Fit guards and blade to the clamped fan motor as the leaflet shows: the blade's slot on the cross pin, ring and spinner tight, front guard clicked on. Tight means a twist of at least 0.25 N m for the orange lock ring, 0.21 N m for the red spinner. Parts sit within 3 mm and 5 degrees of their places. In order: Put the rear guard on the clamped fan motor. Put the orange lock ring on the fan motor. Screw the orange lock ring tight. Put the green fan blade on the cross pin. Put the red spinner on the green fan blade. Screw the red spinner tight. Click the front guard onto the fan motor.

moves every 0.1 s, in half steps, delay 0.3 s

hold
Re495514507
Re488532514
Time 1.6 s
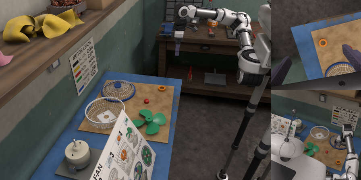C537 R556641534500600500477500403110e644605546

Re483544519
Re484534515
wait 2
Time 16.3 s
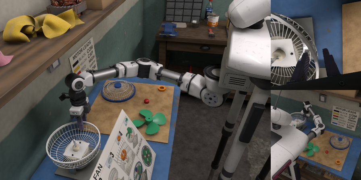C537 R431679419499599489513511599030e505637478

R500478500e502482499
R503458503502500499540e501472498
R518442520502504499540e513470515
R535444540502508499540e530472539
R554462561500510500537e549482565
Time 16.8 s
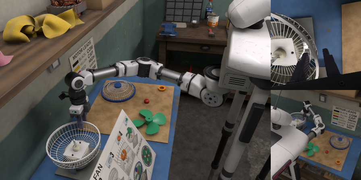C537 R431676420499599489513511599030e505636478

R568486574502510499500e558498575
R574504580501512498500e570506581
R577510581501512498500
R577514581502512499500
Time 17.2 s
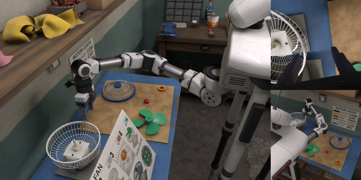C537 R440667429498600490518510598071e510630485

R577516581502512499500
R574518580501514498500e585512560
R574518580501514498500e589508555
R574520580501512498500
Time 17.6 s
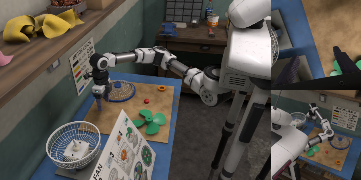C537 R456669446497600492527508596072e526632501

R574522580501512498500
R574522578504512499500e599500537
R574524578504512499500e607476530
R574524578501512498500e606490525
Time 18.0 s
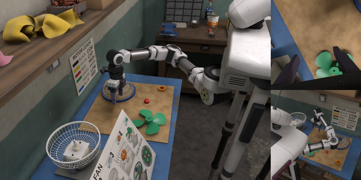C537 R471673462497600493536507593072e544636513

R574524580501512498500e604512519
R574526578501512498500e602520513
R574528578501512498500e602518507
R574528578502512499500e600516499
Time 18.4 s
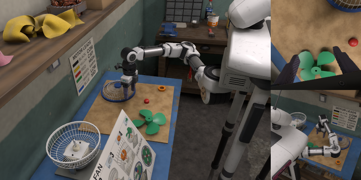C537 R486678479498600495544505590072e566635520

R572528579504514499500
R571530577503514497500
R571528577501512498500
R573532576502512499500
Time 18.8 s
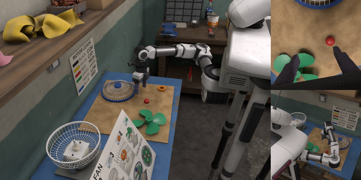C537 R502684495498600497552504585072e587639521

R572534579502512499500e583516477
R571536577501512498500e574510476
R571538575503512497500e563514475
R566542572503512497500e555520475
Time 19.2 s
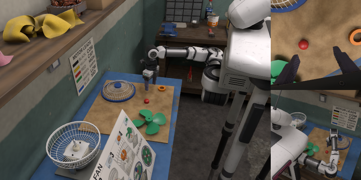C537 R517690511498600498559503580072e606645518

R559544566502512499500e549516477
R544542547502510499500e534518481
R527532527e519518488
R512516513502502499500e509502495
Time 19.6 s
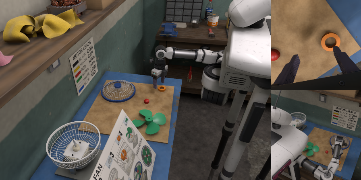C537 R531698527500600499566501575072e619648513

Re502500499
R500500500
hold
hold
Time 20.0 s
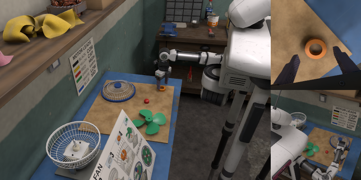C537 R537704532500600500569500572072e625651510

hold
R496514501500500500490
R497528503
R497532503
R497528503
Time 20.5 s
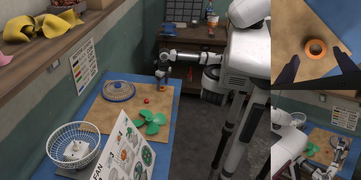C537 R537704532500600500569500572072e625651510

R496518501
hold
hold
R502498499500500500460
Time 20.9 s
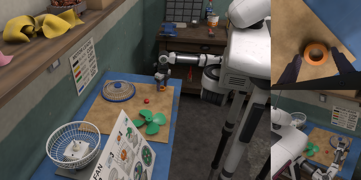C537 R536710533500600500569500572062e624654510

R502500499500500500460
R500500500500500500460
R498500501500500500490
R500500500500500500490
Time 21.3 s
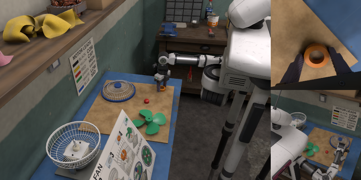C537 R536711533500600500569500573050e624654510

R500500500500500500490
hold
hold
hold
hold
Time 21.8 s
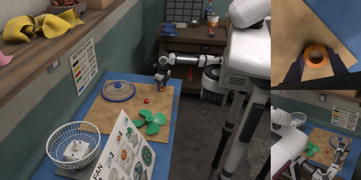C537 R536711533500600500569500573049e624654510

R497478497500498500500
R491454490500494500500
R470438471500486500500
R452434450500480500500e463462522
R436438434500476500500
R431446425499476498500
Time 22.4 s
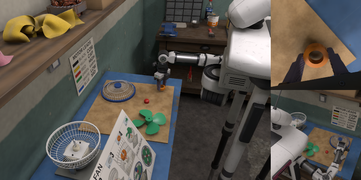C537 R535706532500600500568500574049e623652511

R428454421498476501500
R426458420498478501500e420472526
R427460417498478501500
R427462416500476500500
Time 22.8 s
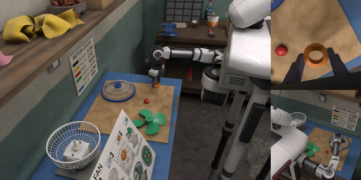C537 R523694519500600500555499583049e613646516

R427468416500476500500e403476512
R429470415500476500500e402472507
R429470415500476500500e402476502
R428470413498476501500e398478495
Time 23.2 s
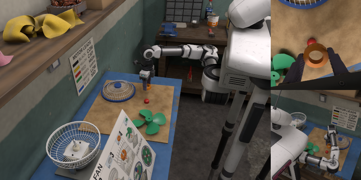C537 R507685502500600500540500591049e595640520

R428472413498478501500
R430474412500478500500
R429476411501476502500e394480473
R429476411501476502500e396480467
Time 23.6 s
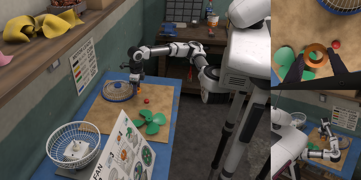C537 R492679484501600500524500597049e574635521

R431478410498476501500e398482460
R431478410498476501500e400480451
R431480408500476500500e405484447
R433480408501478502500e407488440
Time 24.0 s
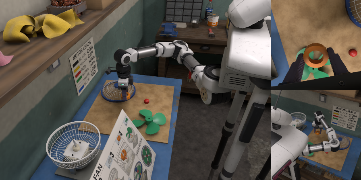C537 R477673466500600500507500600049e551631515

R433482408501478502500e408486431
R433482407500476500500e415486427
R434484405498476501500e420488422
R434486405499476502500e425488416
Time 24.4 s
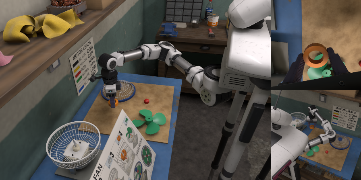C537 R463669446501600500490500600049e531627504

R434488405501476502500e429492411
R436490404501476502500e434494405
R435494403501478502500e440494399
R437496402499478502500e448496397
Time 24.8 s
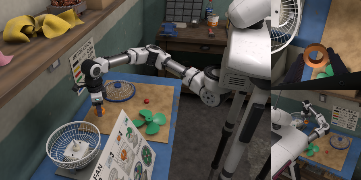C537 R449665427501600500473501596049e514625488

R440502403498478501500e453502391
R444514410500478500500e461508393
R461540441501484502500e475520432
R482562474e490532482
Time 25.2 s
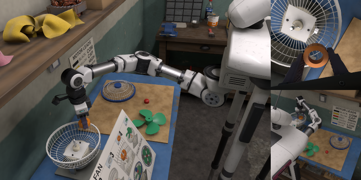C537 R436663406501600500458500591049e501623467

R495564497499498502500e497532509
R500550500
R500530500
hold
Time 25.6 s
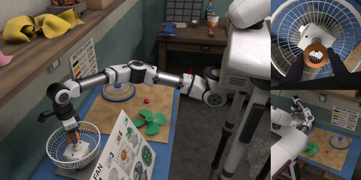C537 R428670393500600500448500585049e495627452

hold
hold
hold
R501512502500492500500
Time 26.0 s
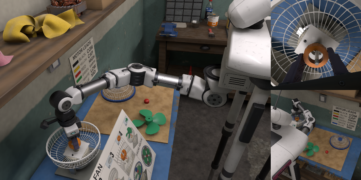C537 R428678393500600500447500585049e495631453

R501524502500486500500
R501528502500488500500
R500522500
R500518500
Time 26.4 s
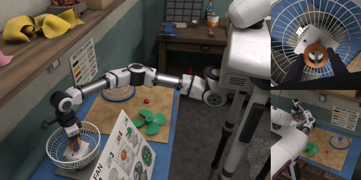C537 R428679393500600500444500583049e495631454

R500516500
R500512500
hold
hold
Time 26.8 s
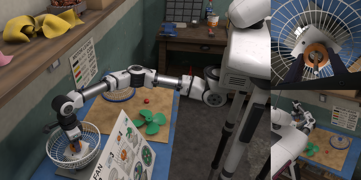C537 R428683393499600500441500581049e495634454

R502506499499546498500e500496500
R502506499501592498500
R502506499501616498500
R502506499499618498500e501496502
R502506499501618498500
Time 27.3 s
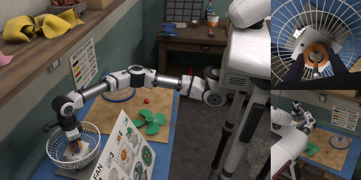C537 R427684393499600500460500591049e495634454

R502506499501618498500
R502506499499618498500e501502502
R502506499499618498500
R502506499501618498500e502494499
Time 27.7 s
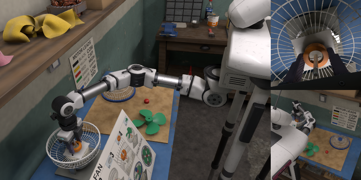C537 R427684393499600500540500591049e495633454

R502506499501618498500
R502506499499618498500e500494500
R502506499499618498500
R502506499499618496500e499496498
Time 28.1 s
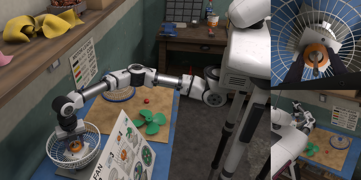C537 R427684393499600500595501531049e495633454

R502506499499618496500
R502506499499618496500e499496498
R502506499499618496500
R502506499499618496500e499492496
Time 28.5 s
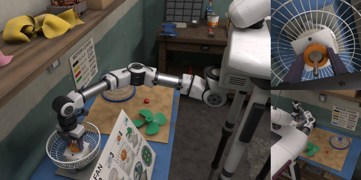C537 R428684393499600500587501450049e495631455

R502506499499618496500
R502506499499618498500
R502506499499618498500e500498500
R502506499499618498500
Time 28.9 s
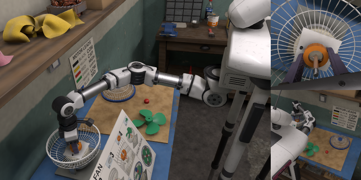C537 R428684393499600500521500402049e495630454

R502506499499618498500e499494498
R502506499499618498500
R502506499499618498500e502490499
R502506499499618498500
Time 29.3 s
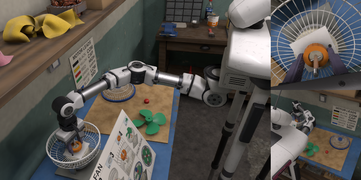C537 R428684393499600500442500419049e495629454

R502506499499618498500e499490496
R502506499499618498500
R502506499499612498510e499490496
R502504499499572498509
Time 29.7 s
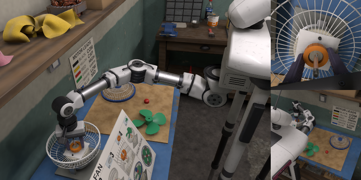C537 R427684393499600500401499489049e495627454

R502504499499530498500
hold
hold
hold
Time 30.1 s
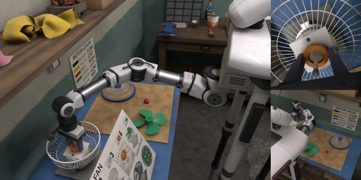C537 R427684393499600500413499549049e496624453

R500500500500492500500
R500500500500454500500
R500500500500410500500e498508499
R500498500500388500500
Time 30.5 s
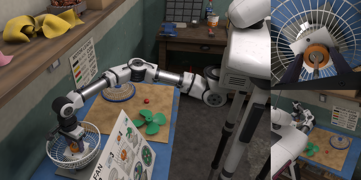C537 R428685393500600500413500550058e496625453

R500498500498384501500e498508501
R500500500498384501500
R501500502498384501500e499508502
R500500500500384500500
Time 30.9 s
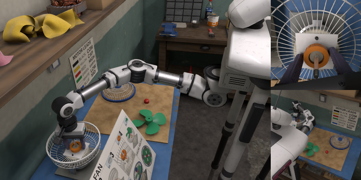C537 R428684393500600500401500490058e495626453

R500498500501384502500e501504502
R500500500498382501500
R498498501498382501500e498506499
R500500500500384500500
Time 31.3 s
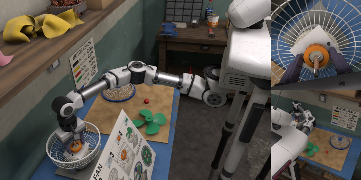C537 R428684393500600500441500419058e495628454

R500498500501384502500e501504502
R500500500498384501500
R500498500498384501500e501502502
R500500500500384500500
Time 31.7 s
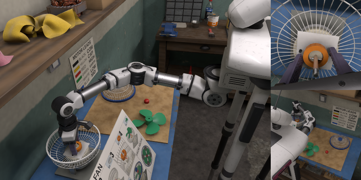C537 R428684393500600500521500402058e495630454

R500500500501384502500
R500500500500382500500e499504498
R500498500500382500500
R500498500498384501500e501504502
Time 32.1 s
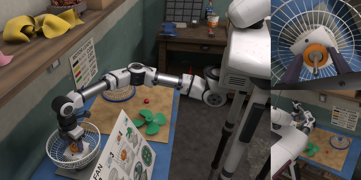C537 R428684393500600500586500450058e495631454

R500500500498384501500
R498500501498384501500e500502500
R499500498500384500500
R500498500499384502500e498500499
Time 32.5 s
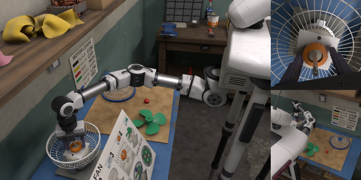C537 R428684393500600500595500531058e495632454

R502500499499384502500
R501498502498384501500e501502502
R500500500500382500500
R500500500501382502500e497500497
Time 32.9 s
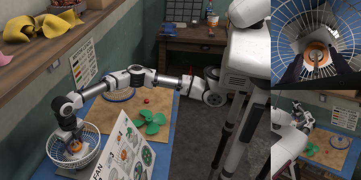C537 R428684393500600500541500591058e495633454

R500500500498392501500
R498498501498430501500
R500500500
hold
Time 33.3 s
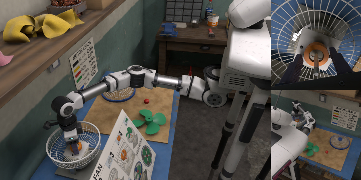C537 R428684393500600500459500591058e495634454

R500500500500500500460
R500500500500500500460
R500500500500500500460
R500500500500500500460
